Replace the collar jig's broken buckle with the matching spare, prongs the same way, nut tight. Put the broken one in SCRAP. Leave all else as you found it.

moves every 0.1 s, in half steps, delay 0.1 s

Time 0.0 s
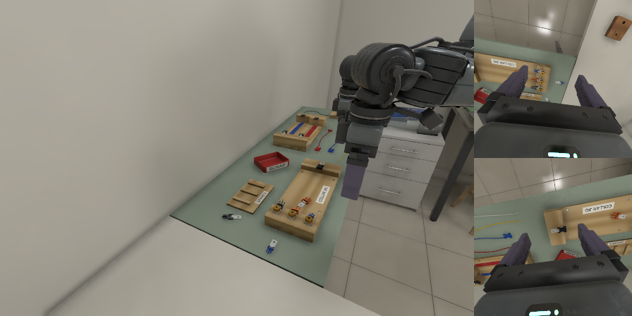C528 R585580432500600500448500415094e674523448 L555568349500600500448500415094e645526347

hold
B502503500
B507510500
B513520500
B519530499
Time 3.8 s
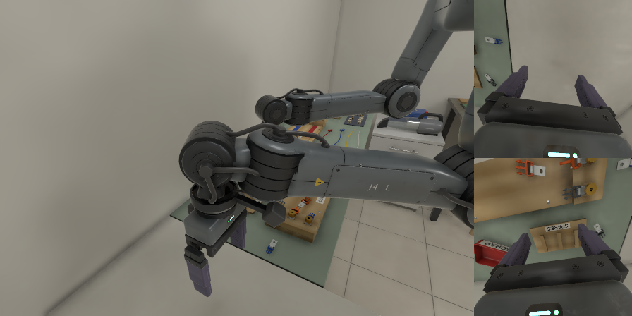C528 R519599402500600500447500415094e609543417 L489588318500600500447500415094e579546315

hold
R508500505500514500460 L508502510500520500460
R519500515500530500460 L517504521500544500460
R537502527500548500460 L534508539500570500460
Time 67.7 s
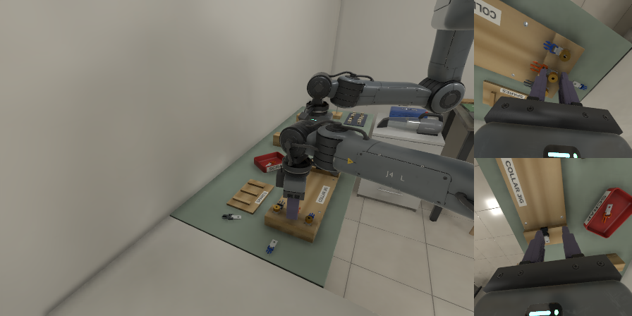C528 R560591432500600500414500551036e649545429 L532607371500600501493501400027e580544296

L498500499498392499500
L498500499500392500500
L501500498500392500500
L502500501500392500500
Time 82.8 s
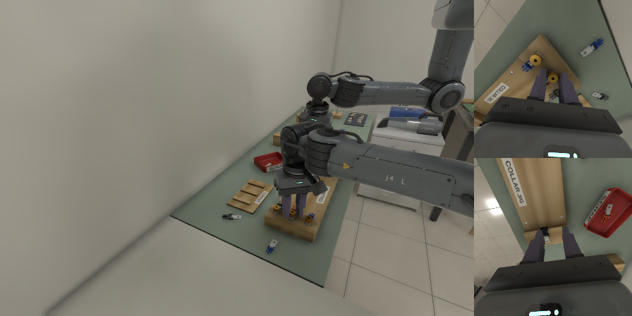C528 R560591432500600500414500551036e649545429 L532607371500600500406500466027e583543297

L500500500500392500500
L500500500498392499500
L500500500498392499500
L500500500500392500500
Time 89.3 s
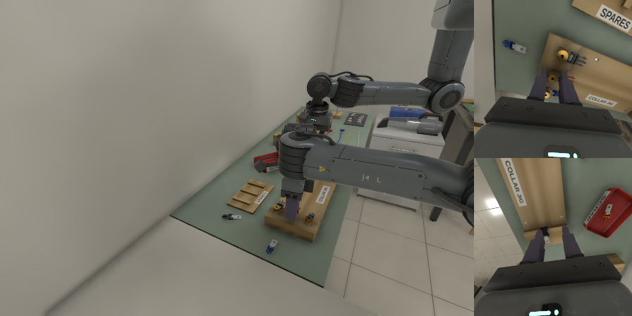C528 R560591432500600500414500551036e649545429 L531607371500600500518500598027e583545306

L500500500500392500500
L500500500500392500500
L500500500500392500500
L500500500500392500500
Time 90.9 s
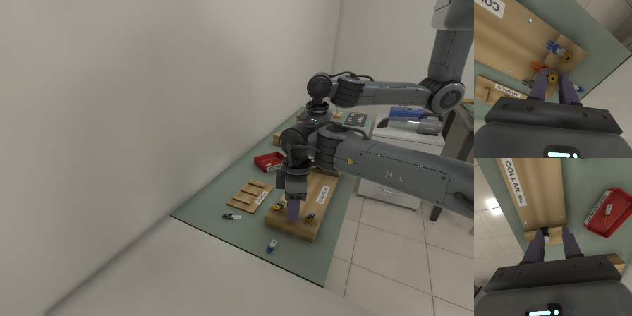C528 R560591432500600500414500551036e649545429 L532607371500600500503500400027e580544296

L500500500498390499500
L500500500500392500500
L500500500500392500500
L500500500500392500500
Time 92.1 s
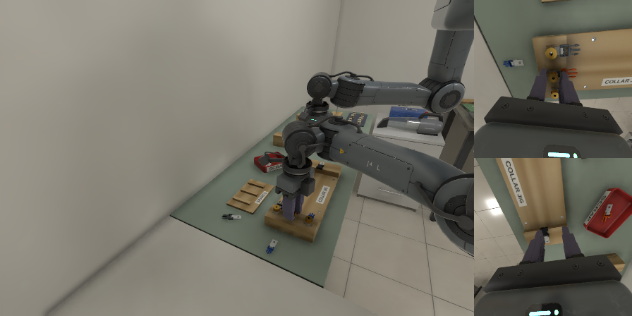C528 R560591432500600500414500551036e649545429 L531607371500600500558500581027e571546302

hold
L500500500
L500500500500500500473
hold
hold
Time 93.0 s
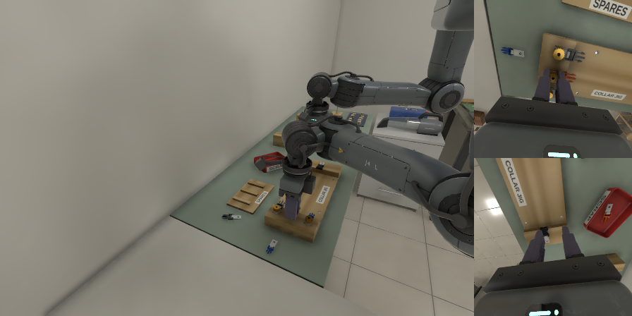C528 R560591432500600500414500551036e649545429 L531607371500600500550499586016e571546302

hold
L501500498500508500500
L501500498500544500500
L501500498500584500500
L500500500499602502500
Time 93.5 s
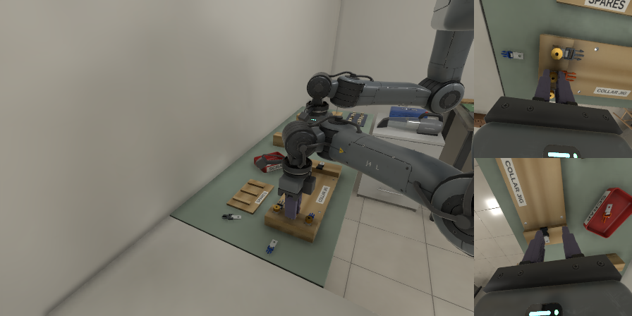C528 R560591432500600500414500551036e649545429 L531607371500600500569499572016e573546301

L500500500499604502500
L500500500500604500500
L500500500500606500500
L500500500500606500500
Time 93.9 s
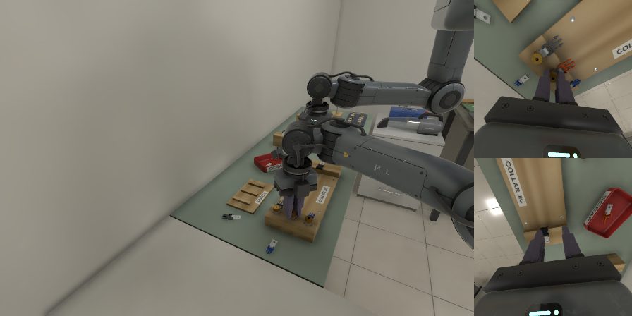C528 R560591432500600500414500551036e649545429 L531607371500600500600500501016e576545298

L500500500500604500500
L500500500500602500500
L500500500500604500500
L500500500500604500500
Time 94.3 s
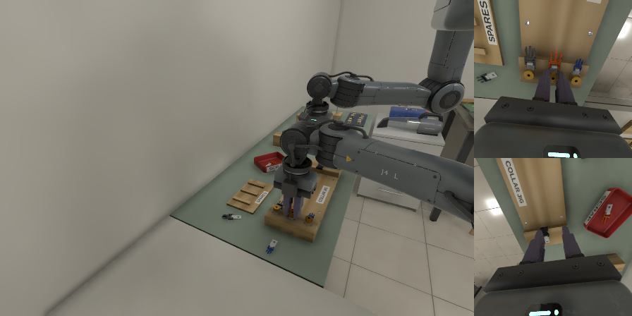C528 R560591432500600500414500551036e649545429 L531607371500600500570500429016e579544296

L500500500500604500500
L500500500500604500500
L500500500500604500500
L500500500500602500500
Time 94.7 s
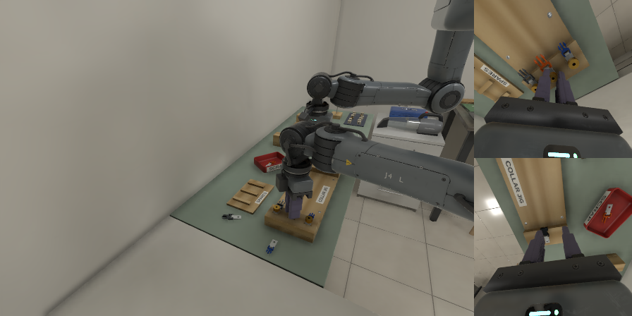C528 R560591432500600500414500551036e649545429 L531607371500600500497500400016e582544296

L500500500500602500500
L500500500500604500500
L500500500500604500500
L500500500500602500500
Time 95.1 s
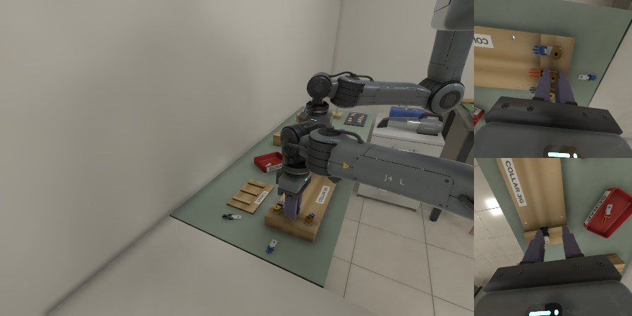C528 R560591432500600500414500551036e649545429 L531607371500600500426499433016e583544297

L500500500500602500500
L500500500500604500500
L500500500500604500500e501504524
L500500500500604500500
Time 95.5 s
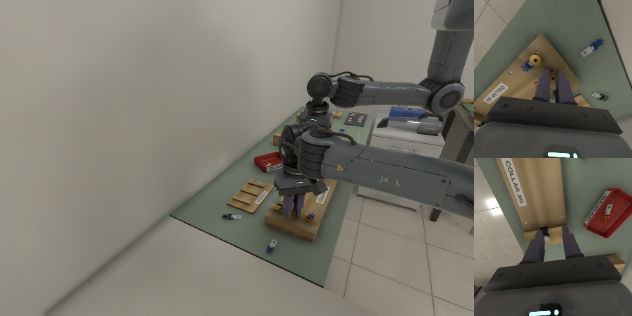C528 R560591432500600500414500551036e649545429 L531607371500600500400500506016e583544301

L500500500500604500500
L500500500500602500500
L500500500500602500500
L500500500500604500500
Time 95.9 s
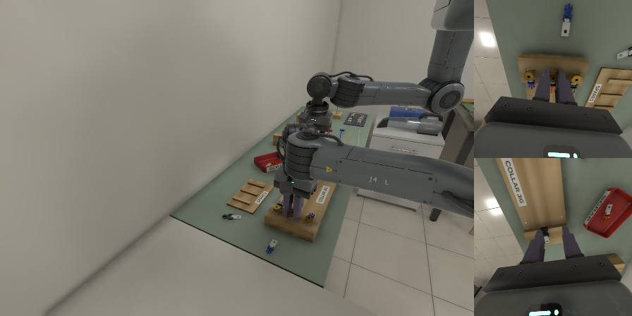C528 R560591432500600500414500551036e649545429 L532607371500600500434500576016e582545306

L500500500500604500500e492502516
L500500500500604500500e495500504
L500500500500604500500e498500499
L500500500500604500500e501500498
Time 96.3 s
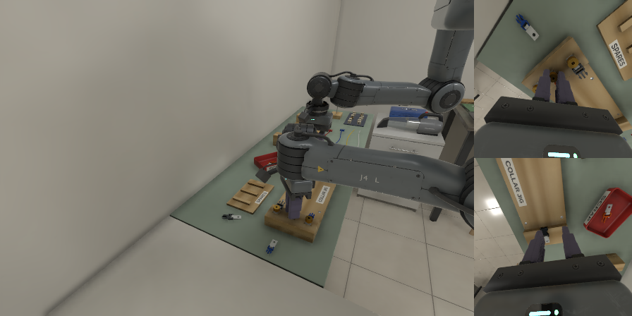C528 R560591432500600500414500551036e649545429 L531607371500600500509500600016e581546308

L500500500500604500500e501500498
L500500500500604500500e500500500
L500500500500598500500
L500500500500562500500e498502503
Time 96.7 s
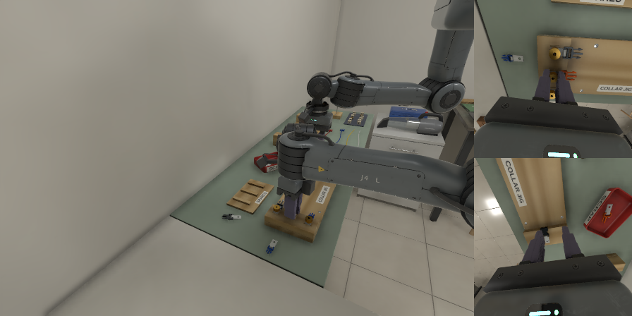C528 R560591432500600500414500551036e649545429 L532608371500600500576500564017e581546309

hold
hold
hold
L500500500500502500517
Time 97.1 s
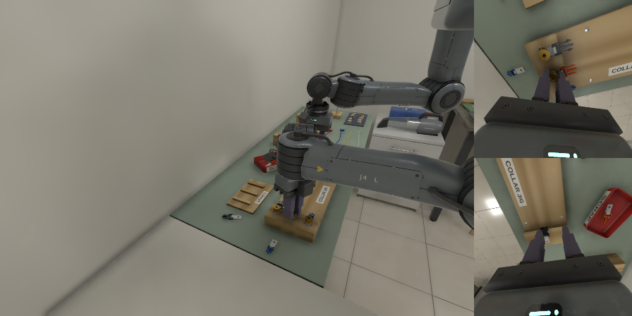C528 R560591432500600500414500551036e649545429 L531608371500600500587500550017e581546309

hold
hold
hold
hold
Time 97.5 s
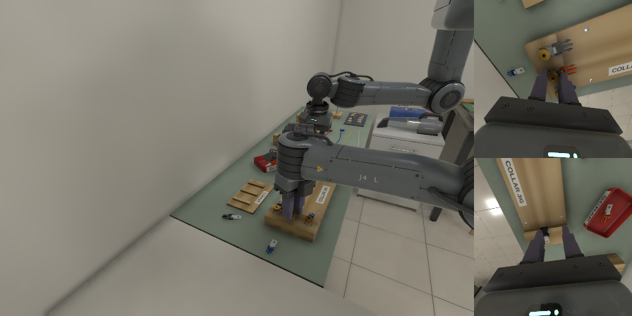C528 R560591432500600500414500551036e649545429 L532608371500600500587500549034e581546309

hold
hold
Le504498486
hold
Le507496478
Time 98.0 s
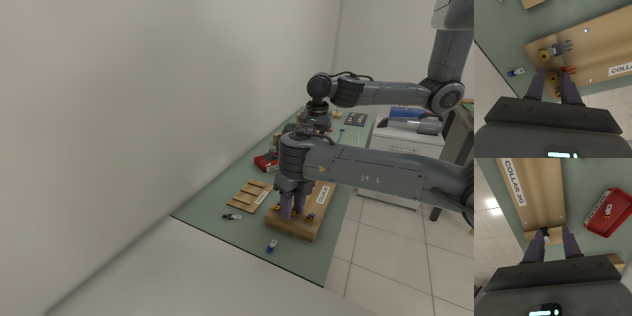C528 R560591432500600500414500551036e649545429 L532608371500600500587500549034e582545307

hold
Le504496479
L500494500
L501484498
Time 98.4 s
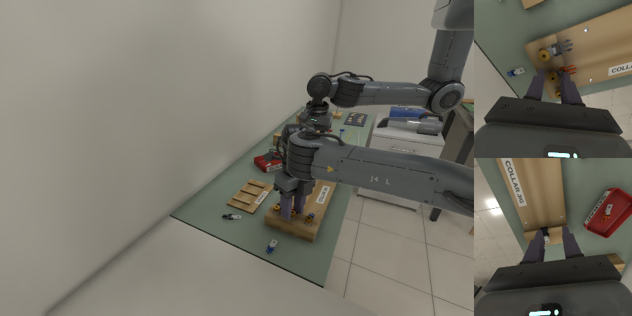C528 R560591432500600500414500551036e649545429 L532607371500600499587500549034e584545303

L499466502
L499450502
L500440500
L501438498
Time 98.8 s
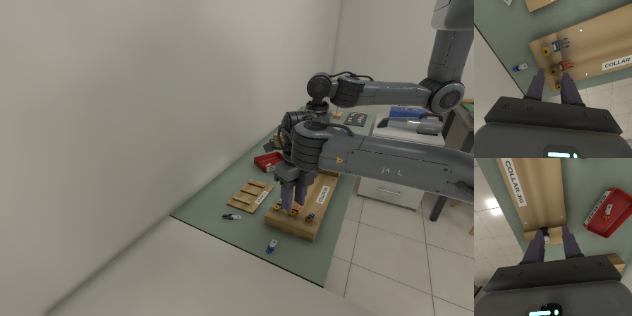C528 R560591432500600500414500551036e649545429 L531597371500600500587500549034e592544311

L500450500500500500500
L500468500
L498484499e507498504
hold
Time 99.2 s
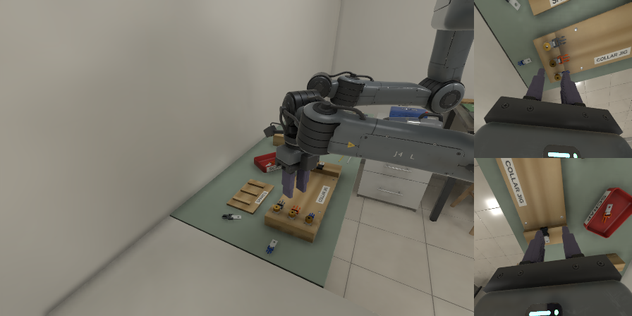C528 R560591432500600500414500551036e649545429 L532589371500600500587500549034e597542316

hold
L500500500
hold
hold
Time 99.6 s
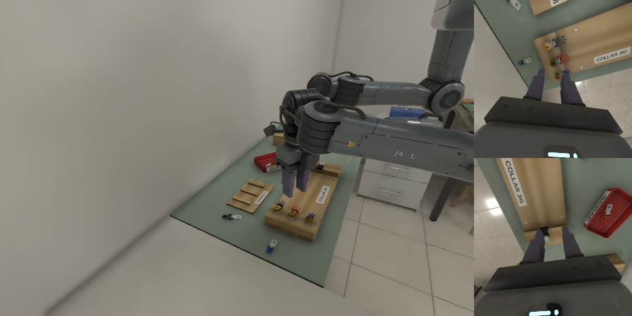C528 R560591432500600500414500551036e649545429 L531589371500600500587500549034e597542316

hold
hold
hold
hold
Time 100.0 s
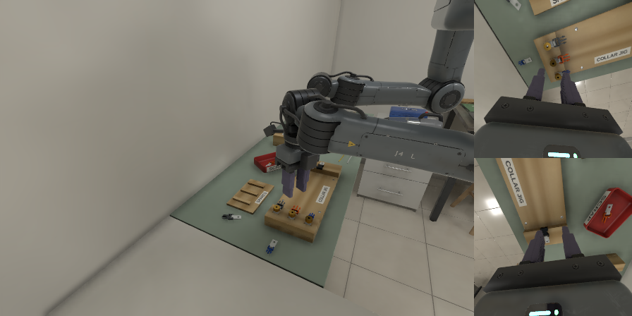C528 R560591432500600500414500551036e649545429 L531589371500600500587500549034e597542316

done
